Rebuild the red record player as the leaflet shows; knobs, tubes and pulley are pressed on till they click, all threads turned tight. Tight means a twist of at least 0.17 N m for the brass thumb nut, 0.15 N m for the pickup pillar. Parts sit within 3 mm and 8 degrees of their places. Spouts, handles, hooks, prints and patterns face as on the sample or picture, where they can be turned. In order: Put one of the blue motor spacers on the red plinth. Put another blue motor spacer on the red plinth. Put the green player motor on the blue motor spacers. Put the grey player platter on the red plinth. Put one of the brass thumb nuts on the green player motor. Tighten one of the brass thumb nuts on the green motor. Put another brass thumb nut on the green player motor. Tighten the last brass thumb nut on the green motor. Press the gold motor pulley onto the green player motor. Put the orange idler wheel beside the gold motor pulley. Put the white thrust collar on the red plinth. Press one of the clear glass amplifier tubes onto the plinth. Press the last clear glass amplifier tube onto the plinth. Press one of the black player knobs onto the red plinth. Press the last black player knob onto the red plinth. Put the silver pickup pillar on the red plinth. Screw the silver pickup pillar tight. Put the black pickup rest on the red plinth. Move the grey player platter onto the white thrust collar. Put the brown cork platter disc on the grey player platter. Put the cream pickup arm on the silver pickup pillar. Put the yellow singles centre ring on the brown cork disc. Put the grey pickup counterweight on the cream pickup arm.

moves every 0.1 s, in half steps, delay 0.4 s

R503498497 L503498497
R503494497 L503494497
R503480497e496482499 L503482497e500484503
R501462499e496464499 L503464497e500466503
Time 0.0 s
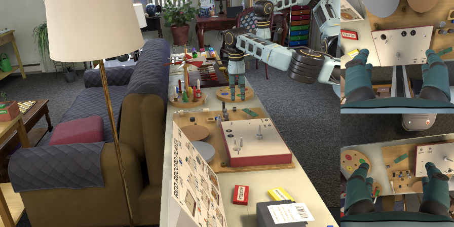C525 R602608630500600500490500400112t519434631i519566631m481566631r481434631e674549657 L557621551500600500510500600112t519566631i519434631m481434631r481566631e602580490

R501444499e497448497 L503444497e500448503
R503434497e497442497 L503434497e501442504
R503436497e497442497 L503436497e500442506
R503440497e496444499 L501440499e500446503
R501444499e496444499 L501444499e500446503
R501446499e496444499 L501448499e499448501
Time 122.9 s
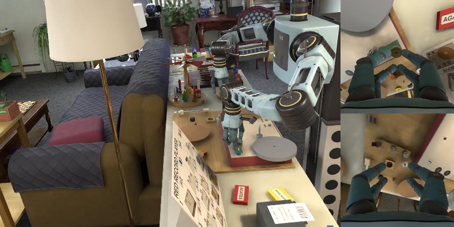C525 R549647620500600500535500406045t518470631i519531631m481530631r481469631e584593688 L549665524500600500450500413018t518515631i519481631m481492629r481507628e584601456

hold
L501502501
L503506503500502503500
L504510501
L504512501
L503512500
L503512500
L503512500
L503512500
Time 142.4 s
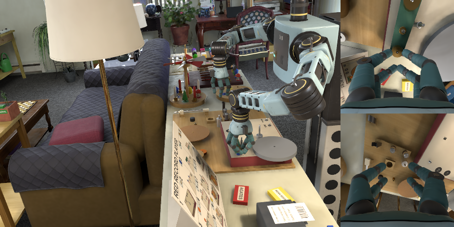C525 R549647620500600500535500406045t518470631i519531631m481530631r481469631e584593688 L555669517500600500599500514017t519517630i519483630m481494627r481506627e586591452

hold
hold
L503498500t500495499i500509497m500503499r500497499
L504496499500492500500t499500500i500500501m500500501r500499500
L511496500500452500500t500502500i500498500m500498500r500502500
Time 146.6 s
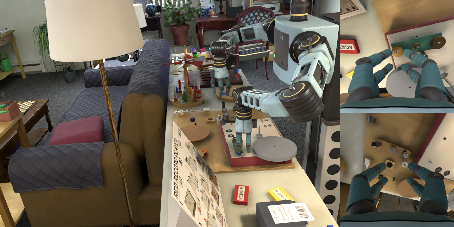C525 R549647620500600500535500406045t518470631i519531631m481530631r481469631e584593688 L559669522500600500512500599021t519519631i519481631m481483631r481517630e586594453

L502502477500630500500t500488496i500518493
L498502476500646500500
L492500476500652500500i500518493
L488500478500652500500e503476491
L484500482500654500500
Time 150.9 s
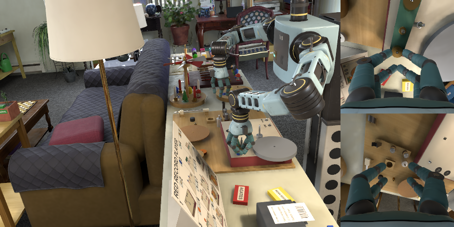C525 R549647620500600500535500406045t518470631i519531631m481530631r481469631e584593688 L555670517500600500599500513017t519517630i519483630m481494627r481506627e586590452

Lt500496499i500507498m500497501r500503501
Lt500496499i500506498m500499500r500501500
L503498500t500498499i500503499m500501499r500499499
L504496499500492500500t500501500i500499500m500501500r500499500
L510494498500454500500t500503500i500497500m500498500r500502500
L517496500500406500500t500504500i500497500m500497500r500503500
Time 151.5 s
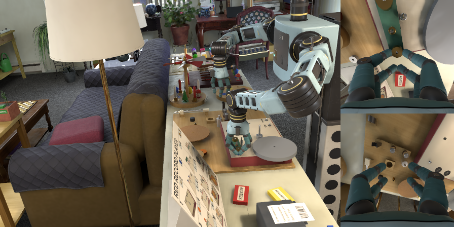C525 R549647620500600500535500406045t518470631i519531631m481530631r481469631e584593688 L553670518500600500598500478018t519517630i519483631m481493628r481507628e584589452

L523498502500370500500
L524500507499354501500t500501500i500499500m500493501r500507501
L524500512499348501500m500491502r500509502
L520500517500348500500m500491503r500509503e499510501
L517498519500346500500t500501500m500493502r500507502
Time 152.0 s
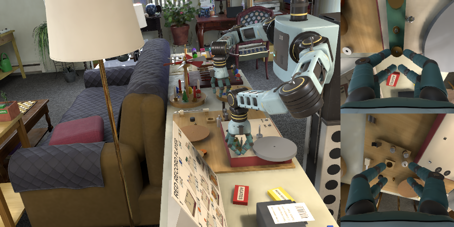C525 R549647620500600500535500406045t518470631i519531631m481530631r481469631e584593688 L555669517501600500600499507025t519520630i519479631m481491628r481510628e585590452

L512498522500348500500t500496501i500504500m500501502r500499502
L508498524500346500500
L503500523500354500500i500504500
L500502517499394501500t500499499m500502499r500498499
L499504507499448501500t500494497i500509497m500508497r500492497
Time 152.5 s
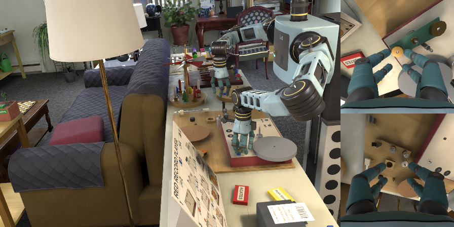C525 R549647620500600500535500406045t518470631i519531631m481530631r481469631e584593688 L558669520500600500552500585026t519521630i519479631m481481630r481519630e586592452

L503504494500526500500t500490496i500515494m500514494r500486494
L504502484500588500500t500488495i500518492m500515493r500485493
L502502477500630500500t500487495i500519492m500512494r500488494e510478487
L498502476500646500500i500518493r500492497e505472489
L492500476500650500500t500488496m500508497e505476491
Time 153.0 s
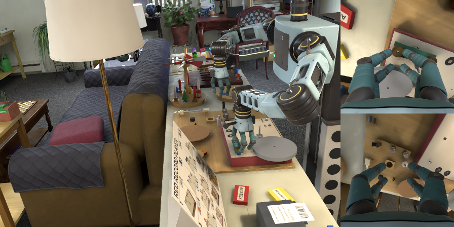C525 R549647620500600500535500406045t518470631i519531631m481530631r481469631e584593688 L559669524500600500469500595020t518518631i519482631m481486630r481515630e584596454

L487500479500652500500e505482491
L484500482500654500500e500486497
L480500486500654500500e494486500
L479500493500654500500
L479500496500646500500
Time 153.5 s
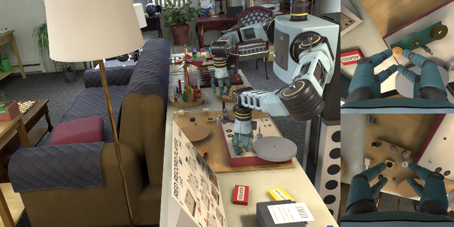C525 R549647620500600500535500406045t518470631i519531631m481530631r481469631e584593688 L558670520500600500545500589017t519517630i519484630m481494627r481506627e586592452

L486500500500606500500
Lt500490497i500517493m500506497r500494497
L499500501500522500500
Lm500505497r500495497
L503500500t500491497i500516494m500505498r500495498
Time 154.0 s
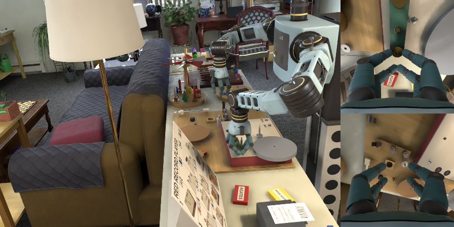C525 R549647620500600500535500406045t518470631i519531631m481530631r481469631e584593688 L554669517500600500600500494017t519516630i519483630m481494627r481506627e585590452

Li500515494m500504498r500496498
Lt500496499i500508498m500502499r500498499
L503498500t499500500i500501500m500501500r500499500
L507496498500476500500t500502500i500498500m500498500r500502500
L514496500500430500500t500504500i500496500m500496500r500504500
L521498501500386500500r500504500
L524498504499360499500
L524500509500350500500m500494501r500505501
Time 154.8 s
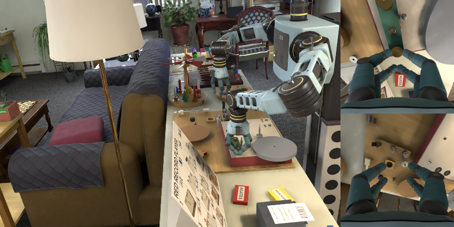C525 R549647620500600500535500406045t518470631i519531631m481530631r481469631e584593688 L553669517500600500598500478019t519517631i519482631m481494628r481507628e585589452

L522500515500348500500i500501500m500492502r500507502e496508504
L517500519500346500500i500501500m500491502r500508502e493512507
L515500522500346500500t500501500i500500501m500493502r500507502e489514509
L510500524500346500500t500496500i500505500m500501502r500499502
L505500524500346500500m500502501r500498501
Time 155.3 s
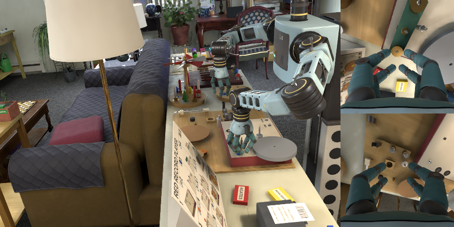C525 R549647620500600500535500406045t518470631i519531631m481530631r481469631e584593688 L556669518500600500588500547026t519521631i519478631m481489628r481512628e587591452

L500500520500374500500i500505500m500503501r500497501
L500502511500418500500t500499500i500504499m500502500r500498500
L501504501500488500500t500494498i500511496m500509497r500491497
L504504490500558500500t500489496i500518492m500515493r500484493
L502502480500612500500t500488495i500519491m500516492r500484492
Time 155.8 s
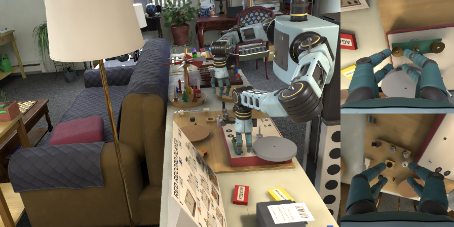C525 R549647620500600500535500406045t518470631i519531631m481530631r481469631e584593688 L559669522500600500501500600021t519519631i519481631m481483631r481517631e585594453

L500500477500640500500t500487496i500520492m500512495r500488495
L495500476500650500500m500508497e507476490
L491500478500652500500r500492497e503478494
L485500480500654500500e499478496
L483500483500654500500t500489496i500519493m500507497r500494497
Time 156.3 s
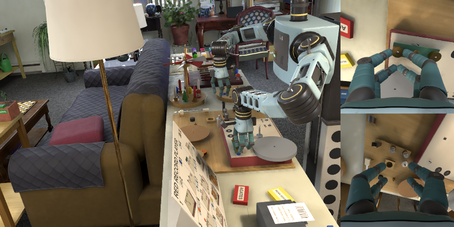C525 R549647620500600500535500406045t518470631i519531631m481530631r481469631e584593688 L559670522500600500495500600018t519517630i519484630m481494627r481506627e585595453

L480500489500654500500t500490497i500517494m500505498r500495498
L479500493500652500500t500491497i500516494m500504498r500496498
L482500499500628500500t500492497i500515494m500503498r500497498
L489500500500582500500i500514495m500503499r500498499
Lt500493498m500502499
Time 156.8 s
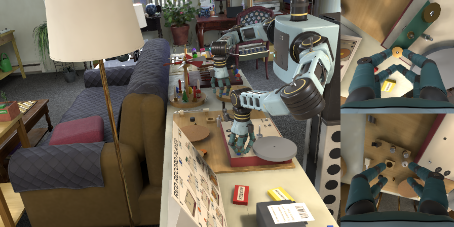C525 R549647620500600500535500406045t518470631i519531631m481530631r481469631e584593688 L557670518500600500585500553017t519517630i519483631m481494627r481506627e586591452

Li500512496m500501500r500499500
Lt499496499i500509497m500497501r500503501
Lt499495499i500510497m500499501r500501501
Lt500496499i500508498r500500499
L503498500t500498499i500503499m500501499r500499499
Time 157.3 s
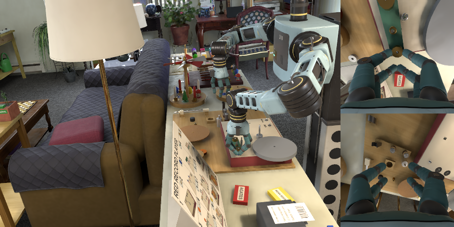C525 R549647620500600500535500406045t518470631i519531631m481530631r481469631e584593688 L553670517500600500598500479018t519517630i519483631m481493628r481506628e584589452

L504496499500492500500t500501500i500499500m500500499r500500499
L510496498500454500500t500503500i500497500m500497500r500503501
L517498500500408500500t500504500i500496500m500496500r500504501
L524498504500370500500
L524500507499354501500t500501500i500499500m500495501r500506501e506506497
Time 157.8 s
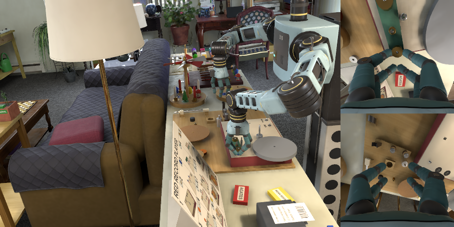C525 R549647620500600500535500406045t518470631i519531631m481530631r481469631e584593688 L553670518500600500598500478019t519517631i519482631m481492628r481508628e584589452

L524500512499348501500m500493502r500508502
L520500517500346500500m500492502r500508502
L517500519500346500500m500493502r500507502
L512498522500346500500t500496500i500506499m500501501r500499501
L509500522500348500500m500502501
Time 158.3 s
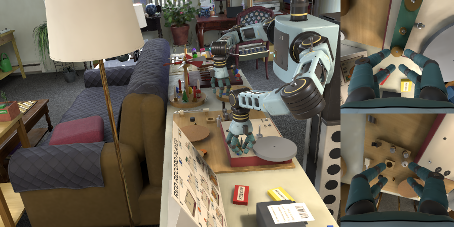C525 R549647620500600500535500406045t518470631i519531631m481530631r481469631e584593688 L556669518500600500593500537027t519521631i519478631m481488628r481512629e586591452

L502500524500356500500t500496501m500503501
L500502517500394500500t500498499i500504499m500502499r500497499e487512510
L499504507500448500500t500493497i500511496m500509496r500491496
L503504494500524500500t500489495i500518493m500516493r500484493
L502502483500588500500t500489495i500518492r500485493
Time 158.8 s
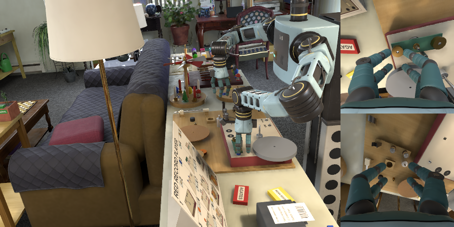C525 R549647620500600500535500406045t518470631i519531631m481530631r481469631e584593688 L559669521500600500522500598023t519519631i519480631m481482630r481518631e585594453

L501502479500630500500t500488496i500519493m500511496r500489496
L498502476500646500500m500507497r500493497
L492500476500652500500
L487500479500652500500
L484500482500654500500e499480496
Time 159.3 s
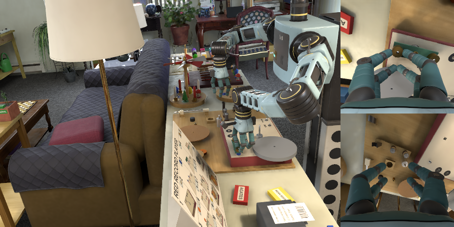C525 R549647620500600500535500406045t518470631i519531631m481530631r481469631e584593688 L559670523500600500486500599018t519517630i519483630m481493627r481506627e585595454

L481502488500654500500e492482500
L480502492500654500500e487486504
L479502496500646500500e485490507
L486502500500606500500
hold
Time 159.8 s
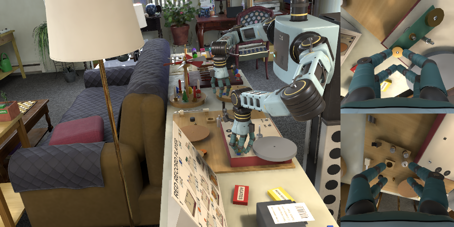C525 R549647620500600500535500406045t518470631i519531631m481530631r481469631e584593688 L557670519500600500571500570017t519517630i519483631m481494627r481506627e586591452

L500500500
hold
hold
hold
L503498500t500495498i500510496m500504498r500496498
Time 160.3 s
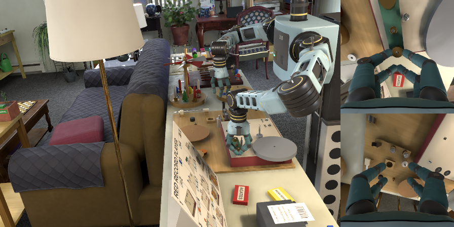C525 R549647620500600500535500406045t518470631i519531631m481530631r481469631e584593688 L553670517500600500598500480017t519516630i519483631m481494627r481506627e584589452

L506496500500492500500t500501500i500501500m500501500r500501500
L511496500500454500500t500502500i500498500m500498500r500502500
L518498501500408500500t500504500i500497500m500496500r500504500
L523498502500370500500
L524500507500354500500
L523500511500348500500t500499500m500495501r500506501
L520500517500348500500t500500501m500492503r500508503e496512504
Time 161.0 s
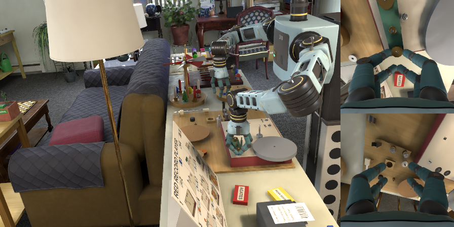C525 R549647620500600500535500406045t518470631i519531631m481530631r481469631e584593688 L553669517500600500599500484021t519518630i519481631m481493627r481507627e585589452

L516498521500346500500i500499500m500491503r500509503
L512498522500346500500t500497501i500505500m500498503r500502503
L508498524500346500500t500496500
L503500523500356500500t500495500
L500502517500396500500t500497499i500504499m500503499r500497499
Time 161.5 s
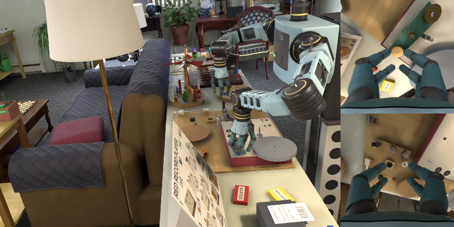C525 R549647620500600500535500406045t518470631i519531631m481530631r481469631e584593688 L557669518500600500576500565025t519520630i519479631m481488628r481512628e587592452

L499504507500448500500t500492497i500512496m500510496r500490496
L500504494500524500500t500488495i500517493m500516493r500484493
L504504484500586500500t500493497i500511496m500507497r500493497e505484491
L502502477500630500500t500495498i500508497m500500499r500500499e508476489
L497500475500648500500t500493498i500509496m500499500r500501500e508474489
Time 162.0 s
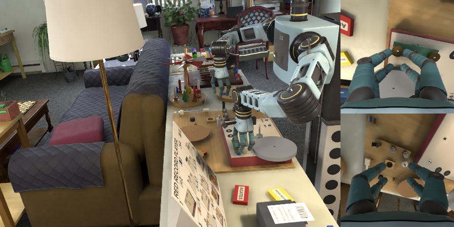C525 R549647620500600500535500406045t518470631i519531631m481530631r481469631e584593688 L559669523500600500482500598021t519519632i519482631m481484631r481516631e584596454

L492500476500652500500t500491497i500513495m500503499r500497499
L488500478500652500500t500490497i500515494m500506498r500494498
L484500482500654500500t500488496i500517493m500507497r500493497
L479500488500654500500
L476500496500654500500t499490496
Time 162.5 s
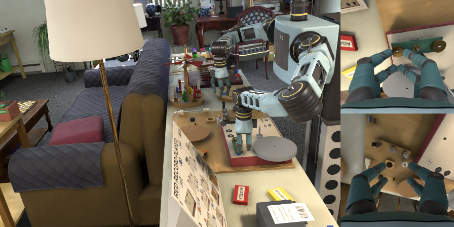C525 R549647620500600500535500406045t518470631i519531631m481530631r481469631e584593688 L559670521500600500525500597018t519518630i519483630m481492627r481508627e585593453

L476500502500646500500t499492497i500515494m500504498r500496498
L484500502500608500500i500513495m500502499r500498499
Lt499490496i500516493m500505497r500495497e489490503
L499500501500524500500t499489496m500506497r500494497
L501500501i500517493
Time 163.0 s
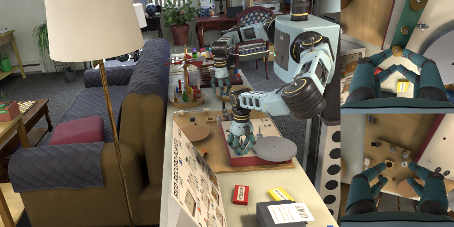C525 R549647620500600500535500406045t518470631i519531631m481530631r481469631e584593688 L556670517500600500594500535017t520516630i519483630m481494627r481506627e586590452

hold
hold
L503498500t500495498i500509497m500503499r500497499
Lt500501500i500500499m500499500r500501500
L503496500t500502500i500498500m500498500r500502500
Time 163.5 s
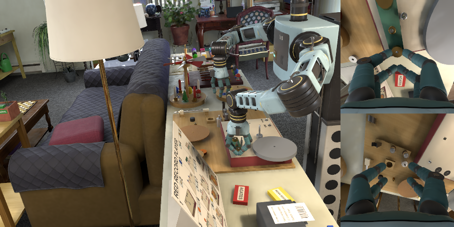C525 R549647620500600500535500406045t518470631i519531631m481530631r481469631e584593688 L553670517500600500598500478017t519517630i519483630m481494627r481506627e584589452

L504496501500496500500t500503500i500497500m500497500r500503500
L508496500500464500500
L514496500500426500500t500501500m500498500r500502500
L518498501500398500500
L520498502500386500500t499501500m500493502r500507502
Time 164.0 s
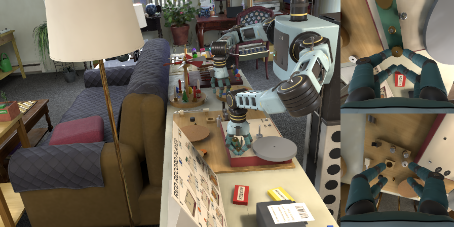C525 R549647620500600500535500406045t518470631i519531631m481530631r481469631e584593688 L553670517500600500598500478020t520518630i519482630m481493627r481507627e584589452

L519500507500382500500m500491503r500509503
L517500508500386500500t499501501i500499501m500491503r500509503
L514500508500416500500m500494502r500506502
L509498505m500496501r500504501
Lm500497501r500503501
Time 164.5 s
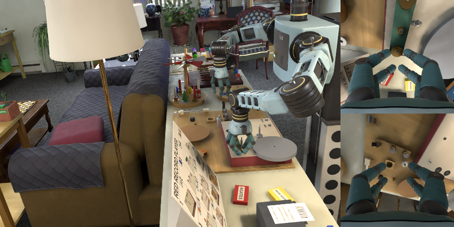C525 R549647620500600500535500406045t518470631i519531631m481530631r481469631e584593688 L555669517500600500599500517024t519520630i519479630m481490627r481510627e586590452

Lt500501500
hold
hold
L503502500t500495500i500506500m500504500r500496500
hold
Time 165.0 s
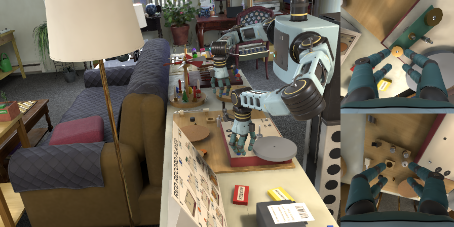C525 R549647620500600500535500406045t518470631i519531631m481530631r481469631e584593688 L558669519500600500571500570027t518521631i519478631m481480630r481520630e587591452

L503504500t500495500i500506500m500505500r500496500
L500502500500504500500t500495500i500501500m500504500r500496500
L499502499500522500500t500500499m500504500r500496500
L496502496500542500500t500494498i500510497m500507498r500493498
L493502493500560500500t500485493i500526488m500520490r500480490
L491500495500568500500t500476488i500538478m500531481r500469481
L491500495500570500500t500475487i500540475m500527482r500473482e493490502
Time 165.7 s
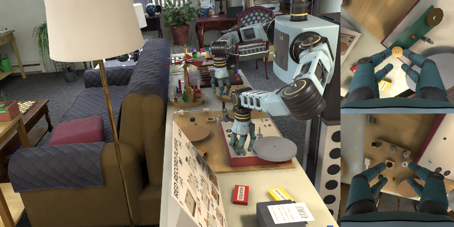C525 R549647620500600500535500406045t518470631i519531631m481530631r481469631e584593688 L558669519500600500571500570019t518517632i519482632m481484631r481517631e587591452

L491500495500566500500t500477489i500539477m500522486r500478486e492490503
L494500497500548500500i500539476
L496500501500528500500
hold
hold
